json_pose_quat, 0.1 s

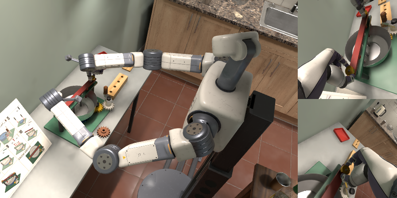R 670 -88 190, 0 -1 -100, 12 -99 1, 12, tips 16 28 124, 15 65 125, 7 45 62, -10 43 56, -22 42 51. L 691 183 190, 0 0 -100, -59 81 0, 12, tips 19 -28 124, 15 -65 125, 7 -44 66, -10 -40 59, -21 -40 53. Base. Camera 154 828 1227, 14 -66 -74, -91 -38 17
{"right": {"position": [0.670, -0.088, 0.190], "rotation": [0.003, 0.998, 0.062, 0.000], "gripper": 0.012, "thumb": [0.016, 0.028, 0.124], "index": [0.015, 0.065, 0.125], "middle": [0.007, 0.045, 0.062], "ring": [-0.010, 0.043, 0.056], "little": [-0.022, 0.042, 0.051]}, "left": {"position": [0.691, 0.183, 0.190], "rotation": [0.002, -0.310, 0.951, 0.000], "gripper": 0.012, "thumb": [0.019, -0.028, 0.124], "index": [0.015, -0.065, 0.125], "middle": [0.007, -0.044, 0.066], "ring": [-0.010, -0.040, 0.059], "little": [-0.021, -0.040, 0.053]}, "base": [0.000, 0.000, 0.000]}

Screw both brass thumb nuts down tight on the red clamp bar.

{"right": {"position": [0.670, -0.088, 0.189], "rotation": [0.002, 0.998, 0.058, -0.001], "gripper": 0.000, "thumb": [0.023, 0.053, 0.115], "index": [0.019, 0.042, 0.116], "middle": [0.007, 0.044, 0.063], "ring": [-0.010, 0.044, 0.056], "little": [-0.021, 0.041, 0.052]}, "left": {"rotation": [0.002, -0.154, 0.988, 0.000], "gripper": 0.000, "thumb": [0.016, -0.047, 0.117], "index": [0.019, -0.043, 0.116], "middle": [0.007, -0.044, 0.064], "ring": [-0.010, -0.041, 0.057], "little": [-0.021, -0.041, 0.052]}}
